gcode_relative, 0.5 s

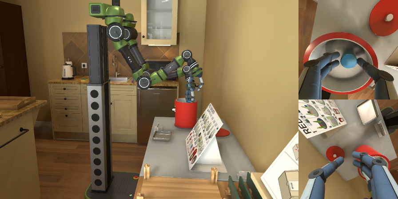R 622 -178 333, 1 0 -100, -89 45 -1, 20, tips 0 -19 146, 12 18 147, -12 18 147. L 600 -2 205, -1 1 -100, 32 -95 -1, 41, tips 0 30 146, 12 -29 147, -12 -29 147. Base. Camera 485 -1899 656, -10 97 -23, 99 11 1

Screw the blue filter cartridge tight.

T1 G91 G1 X0.1 Y-0.3 Z-0.1 A0.0 B0.0 C0.0 S19.5
T2 G91 G1 X0.9 Y-0.7 Z0.9 A-0.3 B-0.3 C17.7 S41.3
